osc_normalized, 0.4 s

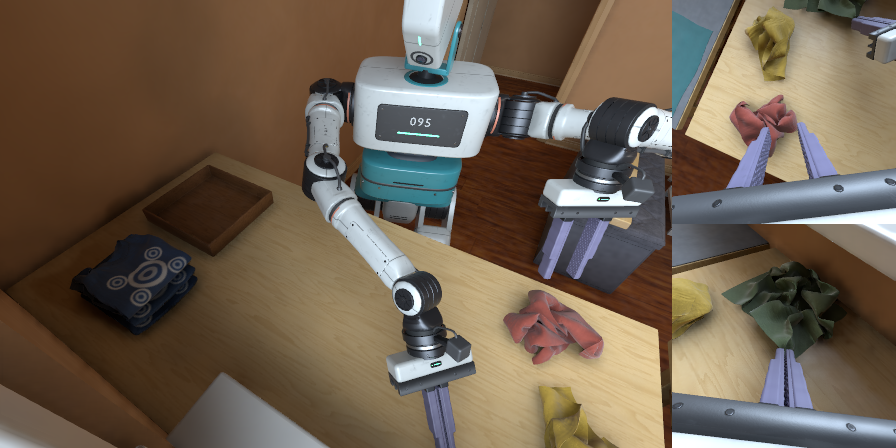R 743 91 39, 64 31 -71, 44 -90 0, 2. L 466 265 198, 25 4 -97, 20 -98 1, 41. Base. Camera 906 -59 690, -69 -13 -71, -18 98 0

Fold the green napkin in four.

[-0.271, -0.238, 0.042, -0.048, 0.104, -0.004, 0.94, 0.131, -0.109, -0.037, 0.004, -0.022, -0.133, 0.37, 0.000, 0.000, 0.000]
